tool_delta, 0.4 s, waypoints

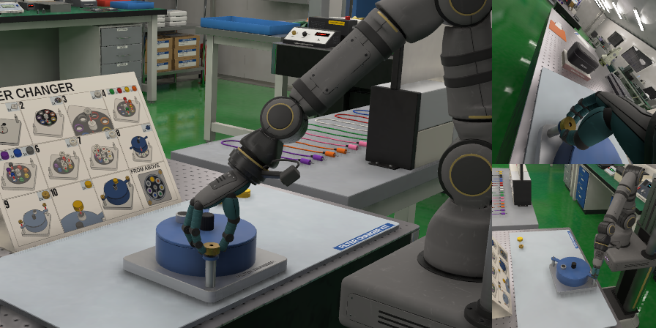R -33 436 1159, 0 100 0, -97 0 -24, 19, tips 14 24 104, 20 56 105, 6 55 105. Base. Camera 537, 1 26 97, 100 -4 0

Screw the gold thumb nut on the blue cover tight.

R501501500501501537485t499508498i499494498m500494498 B500500500
